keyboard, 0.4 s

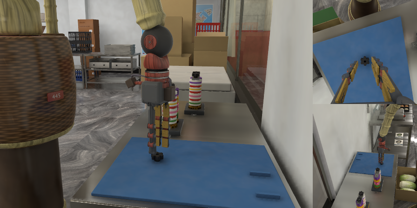R 2 300 734, 0 100 0, 41 0 91, 47. Base. Camera 361, 0 25 97, 100 0 0

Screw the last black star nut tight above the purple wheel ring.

> d1 f20 s1
